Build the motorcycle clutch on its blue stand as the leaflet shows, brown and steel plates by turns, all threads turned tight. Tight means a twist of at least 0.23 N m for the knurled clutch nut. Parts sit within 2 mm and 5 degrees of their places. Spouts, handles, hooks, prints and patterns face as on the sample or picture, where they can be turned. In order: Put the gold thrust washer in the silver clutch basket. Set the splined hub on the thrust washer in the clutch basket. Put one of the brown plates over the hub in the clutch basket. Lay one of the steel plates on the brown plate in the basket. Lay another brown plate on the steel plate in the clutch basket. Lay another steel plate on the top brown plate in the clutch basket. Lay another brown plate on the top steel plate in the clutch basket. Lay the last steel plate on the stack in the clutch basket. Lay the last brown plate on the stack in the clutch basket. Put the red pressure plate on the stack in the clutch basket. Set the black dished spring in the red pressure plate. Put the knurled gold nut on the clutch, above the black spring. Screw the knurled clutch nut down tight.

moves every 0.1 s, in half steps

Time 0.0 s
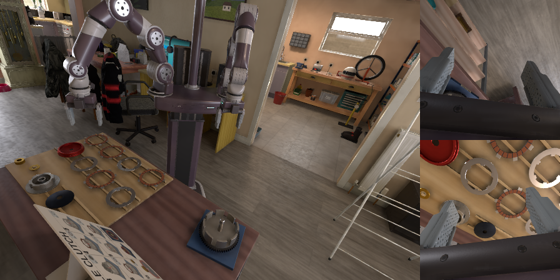C530 R380610441500600500597500524094e412498470 L533599453500600500597500524094e536487497

R502498502 L502498502
B500499504
L502500502 B501497514
B503493527
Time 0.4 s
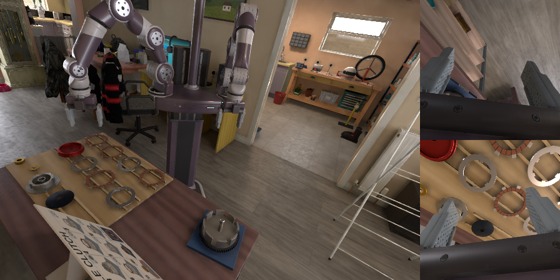C530 R382610438500600500597500526094e412498468 L535599454500600499596500527094e536487497

B504490540
B505487551
B506485560
B507483568
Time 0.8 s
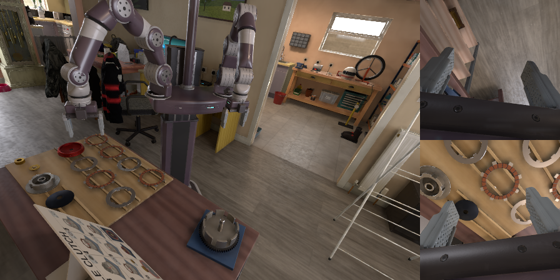C530 R393610418500600500591500541094e417498454 L541599459500600500591500542094e535487501

B508483573
B508482575
B508482574
B508483572
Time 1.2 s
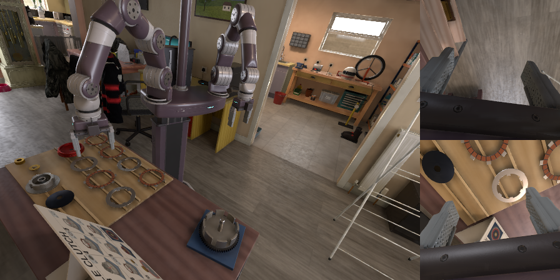C530 R414610394500600500579500561094e429498435 L549599467500600500579500561094e534487507

B507484566
B506485558
B505488548
B504491537
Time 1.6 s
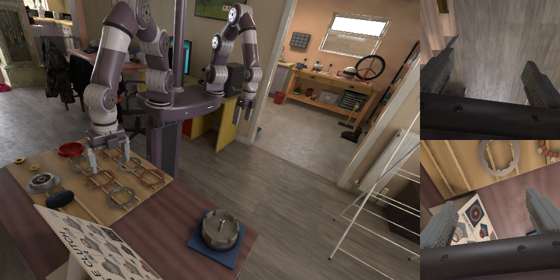C530 R432611379500600501568500573094e442498422 L553599473500600500568500574094e532487511

B502494524
B501498511
hold
hold
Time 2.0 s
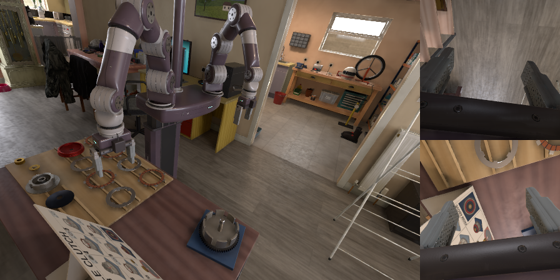C530 R436610377500600500566500575094e445498419 L554599475500600500565500576094e531487512

hold
hold
hold
R500508502e500508500 L500508502e500510500
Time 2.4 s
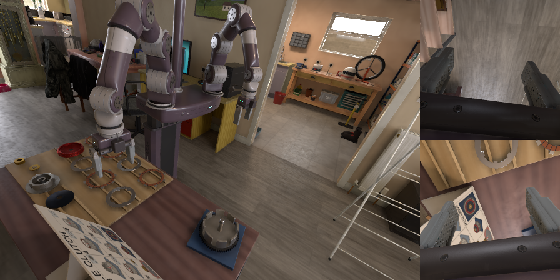C530 R436611377500600500566500575094e445498419 L554599475500600500565500576094e531487512

R500522504e500524500 L500524504e500524500
R500534504e500536502 L500536504e500536500
R500536502e500540502 L500536504e498540502
R500528502e500532502 L500528502e498532502
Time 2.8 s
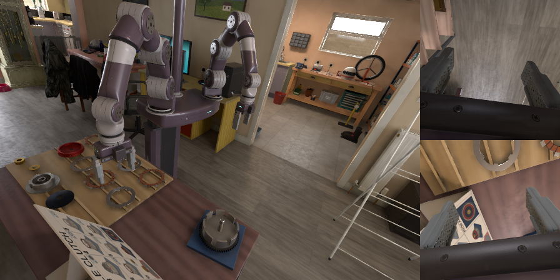C530 R436618377500600500566500575094e445505419 L554606475500600500565500576094e531494512

R500512502 L500514502e500516500
hold
hold
hold
hold
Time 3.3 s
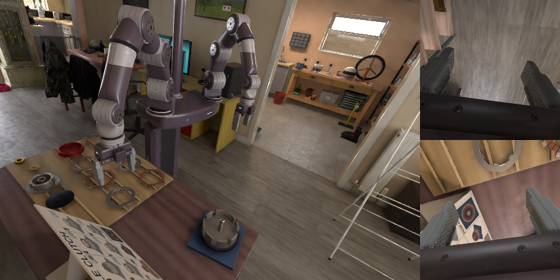C530 R436619377500600500566500575094e445507419 L554607475500600500565500576094e531496512

R486502509500504498460
R467504516500508498460
R443510523498516498460
R425514528498524500500
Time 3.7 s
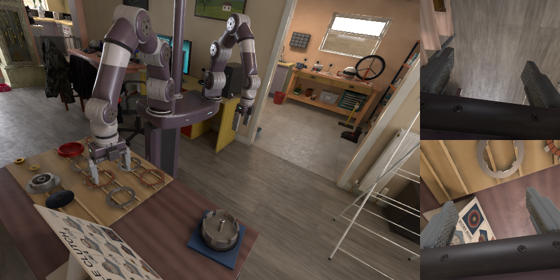C530 R429621380502600500571499571094e441508420 L554608475500600500565500576094e531496512

R414518535500528500500
R410518535502532502500
R412518535502534502478
R418516533500534502500
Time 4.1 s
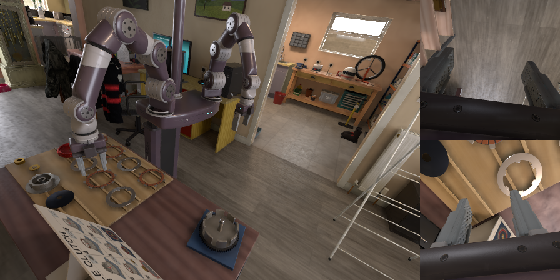C530 R410625387502600500585498552052e429511421 L554607475500600500565500576094e531496512

R422516532500536504500
R422516530500536504500
R426516530500534502500
R425514528502534502500
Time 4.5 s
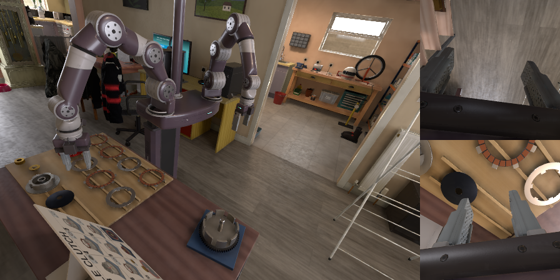C530 R394629393502600499596499529052e419514423 L554607475500600500565500576094e531496512

R427514528502534502500
R429514528500534502500
R427514528500536504500
R427514528502536502500
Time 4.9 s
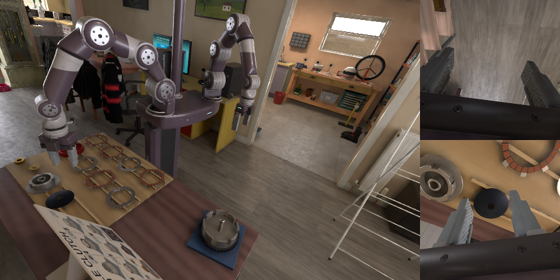C530 R378632399501600500600499503052e410519426 L554607475500600500565500576094e531496512

R427514528500534502500
R425516528500534502500
R424516530500534502500
R420516531500534502500
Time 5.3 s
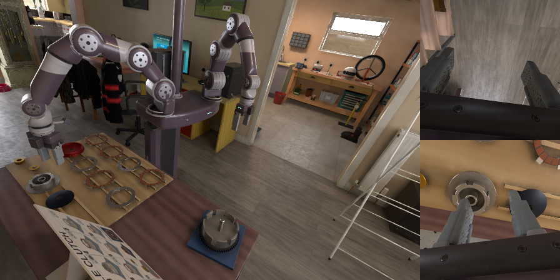C530 R362636405501600500597499477052e400526429 L554607475500600500565500576094e531496512

R418518531500534502500
R414518533500534502500
R410522535500534502500
R408526535500532502500
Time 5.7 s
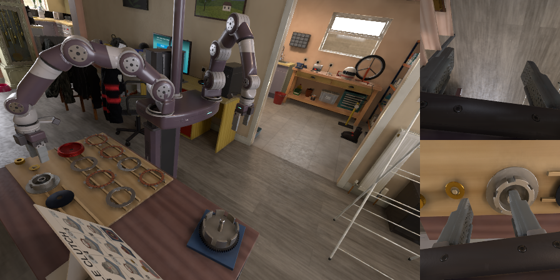C530 R343640413501600499588499453052e390537434 L554607475500600500565500576094e531496512

R421530528500524502500
R439532523500514502500
R467530514
R488526505500502502500
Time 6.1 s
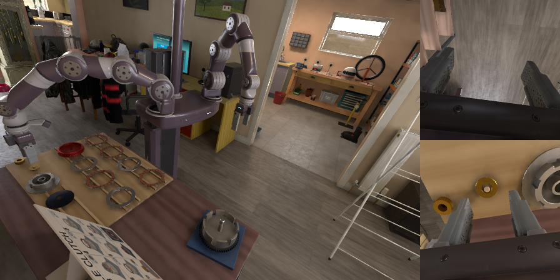C530 R329647418501600499582499443052e383550437 L554607475500600500565500576094e531496512

R500514500
hold
hold
hold
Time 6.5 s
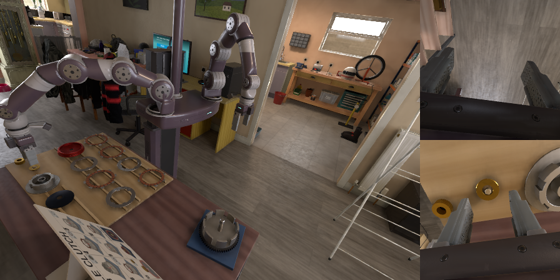C530 R329649418500600500582500443052e382552437 L554607475500600500565500576094e531496512

hold
hold
R502496500
hold
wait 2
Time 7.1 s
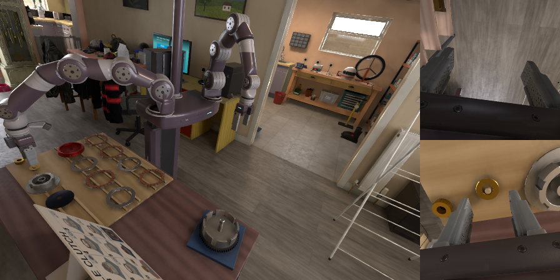C530 R329649418500600500582500443052e382552437 L554607475500600500565500576094e531496512

R502510504
R500526506
R500538506
R500542504
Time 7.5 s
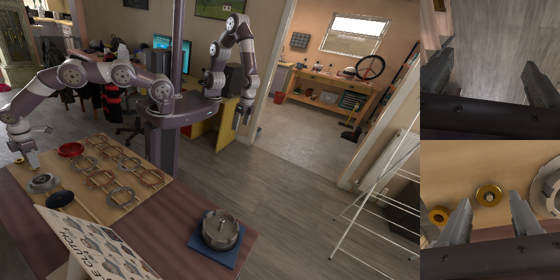C530 R329656418500600500582499443052e381556437 L554607475500600500565500576094e531496512

R502534502
R502520502
R502506500500500502500
L504500502
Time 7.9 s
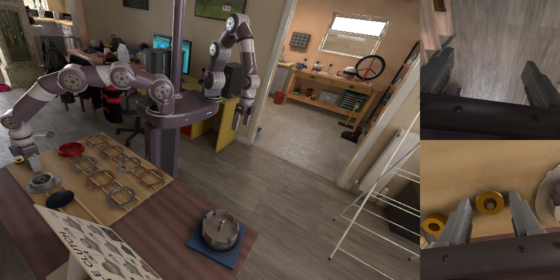C530 R329660418500600500582500443052e381560437 L554607475500600500565500576094e531496512

hold
R502498502
R502498502500500500460
R502498500500500500460
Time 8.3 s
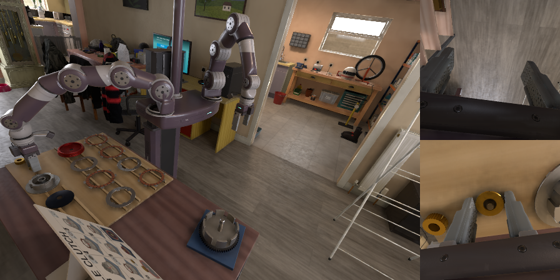C530 R329660419500600500582500443034e381560437 L554607475500600500565500576094e531496512

R502498500500500500460
hold
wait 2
R502482502
R504462500
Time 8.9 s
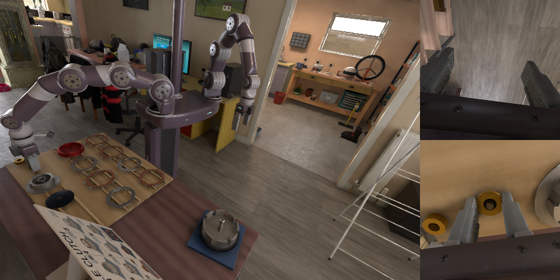C530 R329659419500600500582500443034e381559437 L554607475501600500565500576094e531496512

R510438497
R524428495
R551432487
R577446480
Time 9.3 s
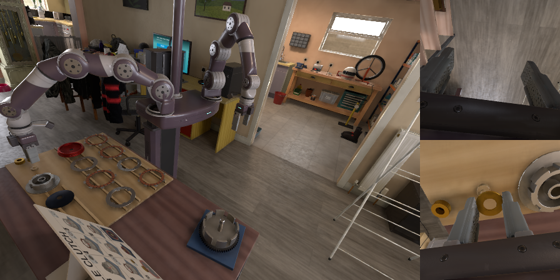C530 R334646417499600500582500443034e385544436 L554607476501600500565500576094e531496512

R597466473
R604482470
R608490470
R608494470
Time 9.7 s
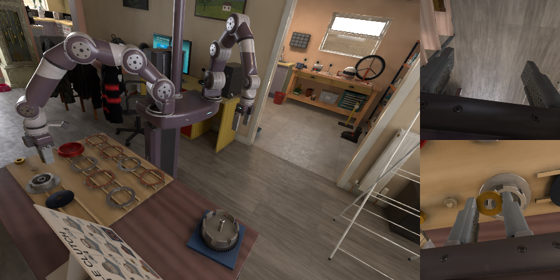C530 R355641410499600500582501443034e396531432 L554607475501600500565500576094e531496512

R609494472
R609492472
R609492472
R608494470
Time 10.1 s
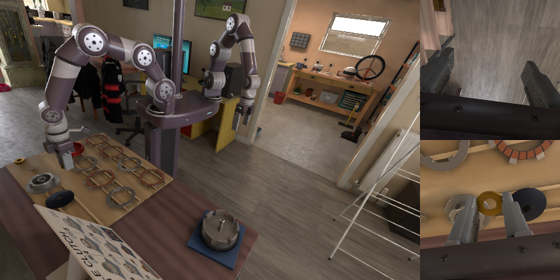C530 R378640404499600500582501443034e407523426 L554607475501600500565500576094e531496512

R606494470498500496500
R609492472
R609492472
R606492470500500496500
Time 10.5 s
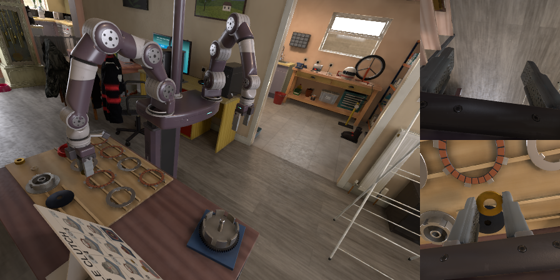C530 R400638397500600499582500443034e420519421 L554607475501600500565500576094e531496512

R606494470
R609494472
R609494472
R607492472
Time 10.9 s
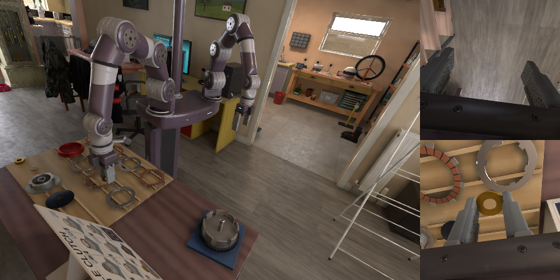C530 R423637390500600500582499442034e434516416 L554607475501600500565500576094e531496512

R606492470
R606492470500500496500
R607492472
R609492472500500498500
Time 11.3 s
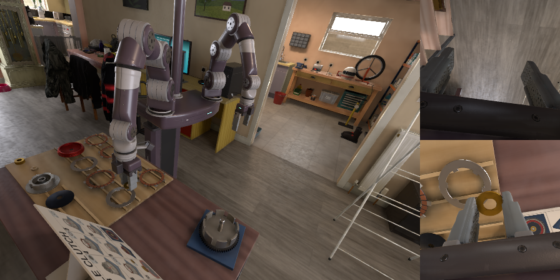C530 R445636383501600500582499442034e449516412 L554607475501600500565500576094e531496512

R609494472
R609494472
R607492472500500500500
R607492472
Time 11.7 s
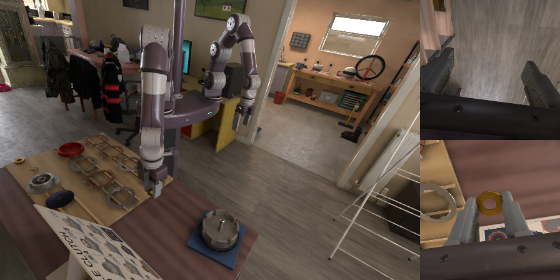C530 R468635376500600500582500442034e463517410 L554608475500600500565500576094e531496512

R607492472
R607492472500498500500
R607494472
R607496472
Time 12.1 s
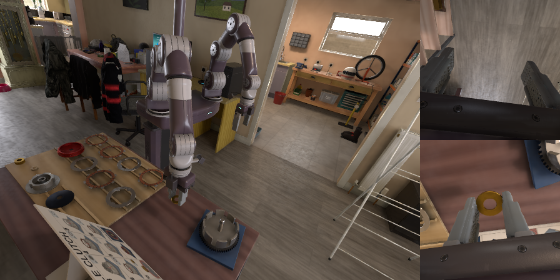C530 R491634369499600501582502443034e477521409 L554608475500600500565500576094e531496512

R607496472498500498500
R607498474
R607500474
R603502472
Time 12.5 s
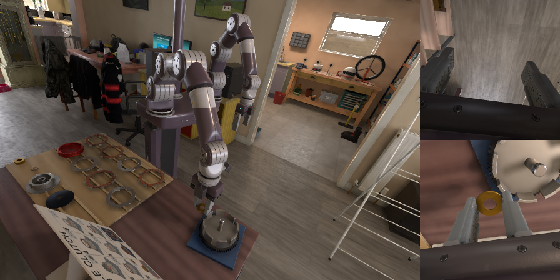C530 R513634362499600501582501443034e489530407 L554608475500600500565500576094e531496512

R589502477
R571506482
R545510489
R522512497
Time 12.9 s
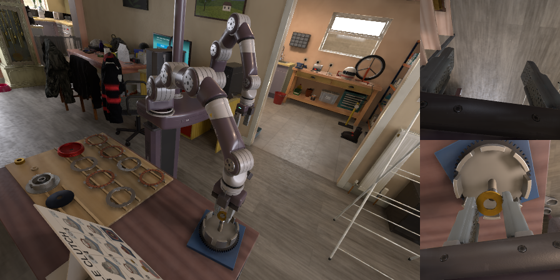C530 R529635358499600501582501443034e497539405 L555608475500600500565500576094e531496513

R506506500
R500502502
hold
hold
hold
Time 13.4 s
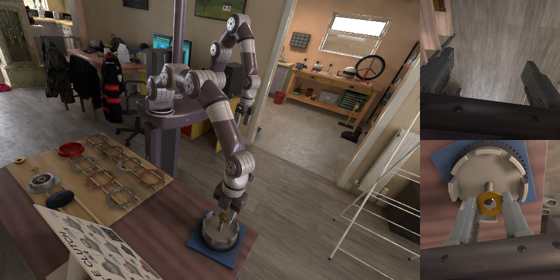C530 R530636357500600500582500443034e497541405 L554608475500600500565500576094e531496512

hold
R498498504
R496498506
hold
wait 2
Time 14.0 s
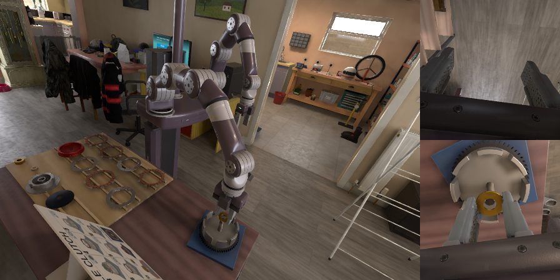C530 R529636358500600500582500443034e497540405 L554608475500600500565500576094e531496512

R498504500
R496512500
R498508500500502500500
hold
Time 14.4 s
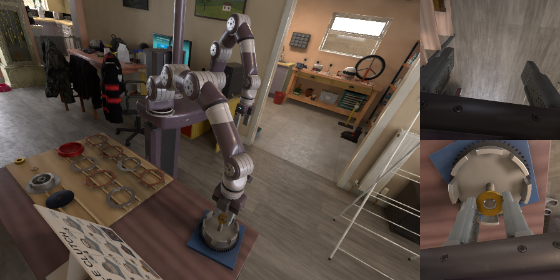C530 R529638358500600500582501442034e497542405 L554608475500600500565500576094e531496512

hold
R498498502
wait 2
R498500502
R498504502
R498508504
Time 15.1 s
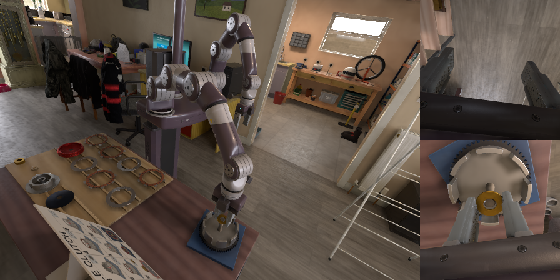C530 R529639358500600500581501442034e497542405 L554608475500600500565500576094e531496512

R500514502
R500520502
R498530502
R498538502498498500500
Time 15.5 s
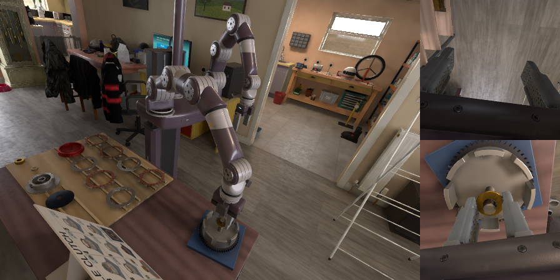C530 R529644358499600501581501442034e498546404 L554608475500600500565500576094e531496512

R498540502
R500534502
R500524502
R498514504500500500512
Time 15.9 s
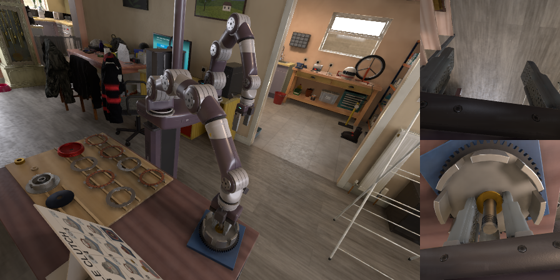C530 R529652358499600500582501443034e499551403 L554608475500600500565500576094e531496513

R498506502
R500500502
hold
hold
hold
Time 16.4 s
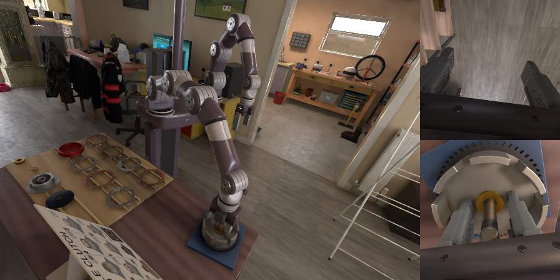C530 R529653358499600500582501443046e499552403 L554608475500600500565500576094e531496512

R498482502
R498462502500500500540
R498438502500500500540
R496424504500500500532
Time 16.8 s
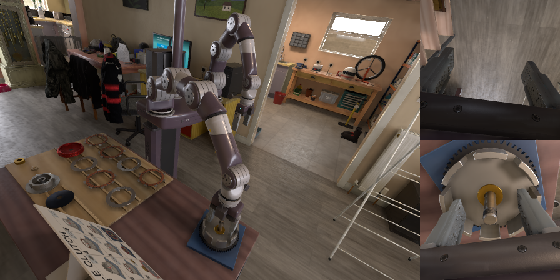C530 R529646358499600500582501443086e498546404 L554608475500600500565500576094e531496512

R486428505
R472446508500502500500
R445470513
R417488519500504502500
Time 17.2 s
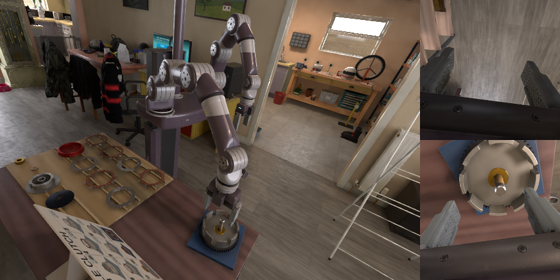C530 R522634359500600500581500442090e493535406 L555608475500600500565500576094e531496512

R401498524502506502500
R397502524502504500500
R395504524500504500500
R395506526500506502500
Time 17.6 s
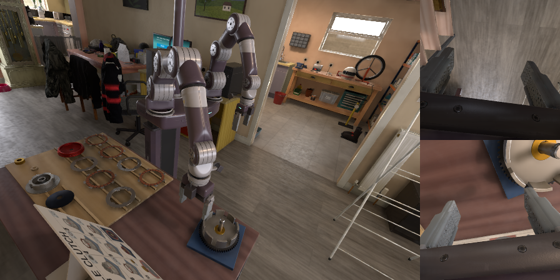C530 R501635364500600500579500439090e482526407 L554608475500600500565500576094e531496512

R395506526500506502500
R395506524500506500500
R395504524500506500500
R395504526502506500500
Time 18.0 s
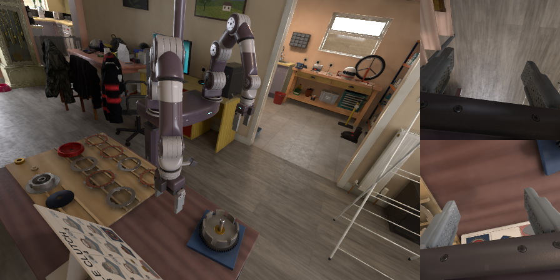C530 R478636369501600500577499436090e469521407 L554608475500600500565500576094e531496512

R395506526502506500500
R395506524500506500500
R395504524500508500500
R395504524500508502500
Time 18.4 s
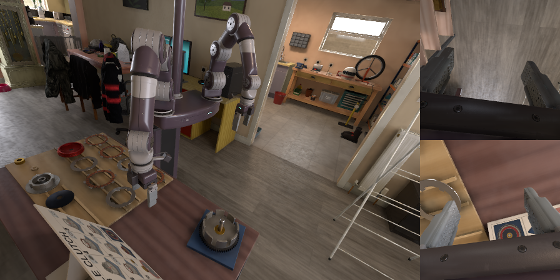C530 R456638375502600500573499432090e455519408 L554608475500600500565500576094e531496512

R395506524498506502500
R395506524498506502500
R393506526500508502500
R393504526500508502500
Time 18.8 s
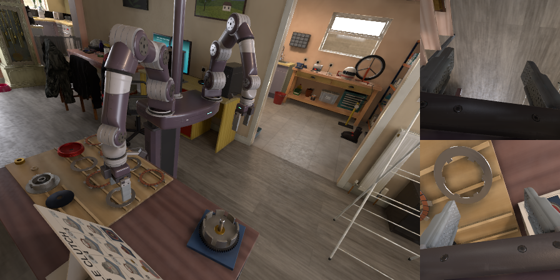C530 R433639380502600499570498428090e440520410 L554607475500600500565500576094e531496512

R395504524500506502500
R395506524500506502500
R395506524500508504500
R395506524500508504500
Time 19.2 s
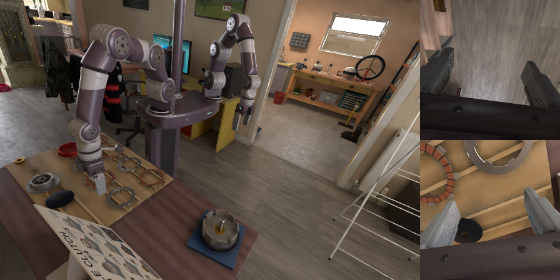C530 R411641385502600499566498425090e426522414 L554607475500600500565500576094e531496512

R395506524500506504500
R393504524502506502500
R393504524502506502500
R395506524500506504500
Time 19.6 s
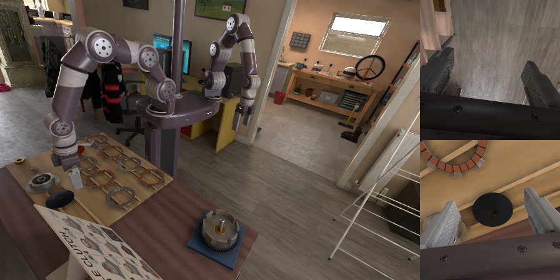C530 R388642390501600500563499422090e413526418 L554607475500600500565500576094e531496512

R395506524500504504500
R395506524500504502500
R395508524500504502500
R397512524500504502500
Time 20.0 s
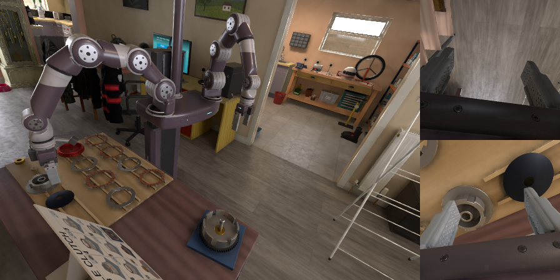C530 R366644396501600500560499420090e401533422 L554607475500600500565500576094e531496512

R409518521
R429524516500502502500
R458526508
R484524503
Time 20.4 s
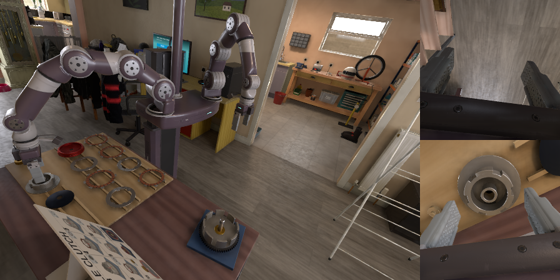C530 R351649399501600500559499419090e393543425 L554607475500600500565500576094e531496512

R498514500
hold
hold
hold
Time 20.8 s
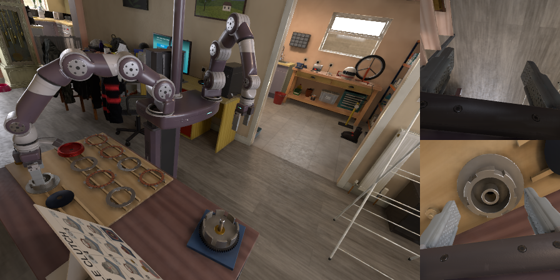C530 R351651399500600500559500419090e392544425 L554607475500600500565500576094e531496512

hold
hold
R502498500
hold
R502498500
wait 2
R502508500
R502520502
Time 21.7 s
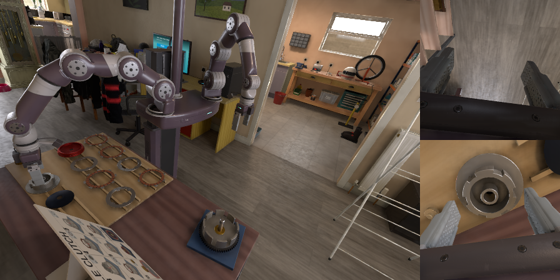C530 R351652399500600500559500419090e392545424 L554607475500600500565500576094e531496512

R500526502500498500500
R500528502
R502522502
R502512502498500502500
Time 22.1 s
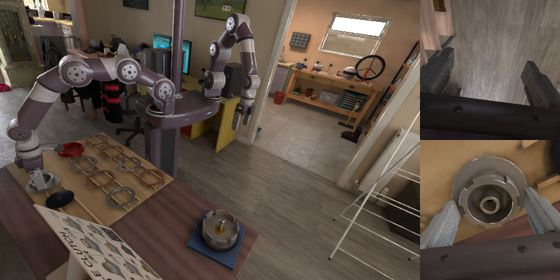C530 R350658399500600500560500420090e391550424 L554607475500600500565500576094e531496512

R502504502
hold
hold
R502498500500500500460
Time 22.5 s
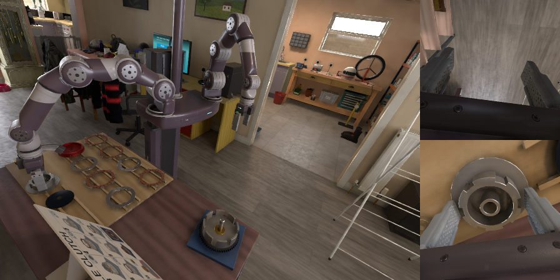C530 R351658399500600499560500420090e391550424 L554607475500600500565500576094e531496512

R502498500500500500460
R500498502500500500460
R500498502500500500490
R502498502500500500490
R502498500500500500490
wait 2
